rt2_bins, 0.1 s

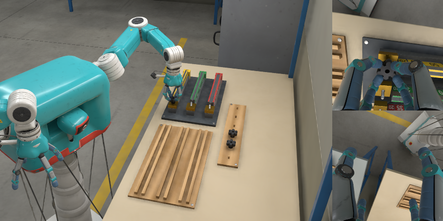R 374 -294 1145, 0 -1 -100, 0 100 -1, 126, tips 0 -73 123, 72 0 123, 0 72 123, -72 0 123. L 221 485 947, -1 0 -100, -98 20 1, 24, tips 0 16 121, 22 0 122, 0 -21 122, -22 0 122. Base. Camera 1140 -657 1871, -53 63 -56, 77 64 0

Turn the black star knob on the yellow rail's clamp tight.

0 128 128 128 128 128 128 0 128 128 128 128 128 128 128 128 128 128 128 128 128 128 128 128 128 129 237 128 134 132 138 129 136 128 118 137 118 129 136 128 128 128
